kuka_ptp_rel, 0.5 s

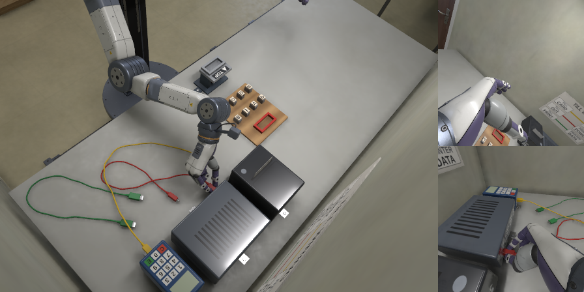R joints 45 15 -16 68 -16 -88 112, 732 -365 48, 57 2 -82, -10 -99 -10, 0, tips 13 36 123, 16 57 126, 6 45 62, -10 43 56, -22 42 51. L joints 59 23 -36 131 14 -99 124, 556 67 379, 65 -69 -30, -72 -70 5, 96, tips 15 12 123, 21 -106 124, 4 -106 125, -13 -107 122, -28 -104 102. Torso joints 640. Camera 932 -726 978, -26 44 -86, 73 67 13

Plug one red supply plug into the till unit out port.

R: PTP_REL {A1 -0.73, A2 0.37, A3 0.26, A4 1.51, A5 0.13, A6 -0.63, A7 -0.30}
R: SET_thumb({thumb_x -6.0, thumb_y -2.4, thumb_z 2.1})
R: SET_index({index_x -1.3, index_y 1.3, index_z 1.6})
L: PTP_REL {A1 0.05, A2 -0.02, A3 0.00, A4 0.16, A5 -0.01, A6 -0.17, A7 0.03}
